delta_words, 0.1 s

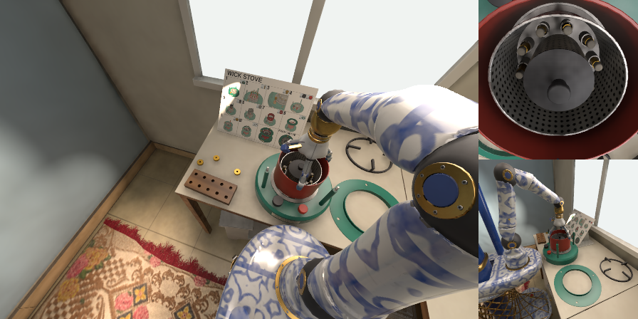R 218 529 335, 0 100 0, 32 0 95, 142, tips 0 -91 140, 79 46 140, -79 45 140. Base. Camera 1515, 0 83 56, 100 1 0

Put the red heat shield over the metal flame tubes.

R right 1 down 8 tipaway 0t500521508i470481510m526484509 B500500500
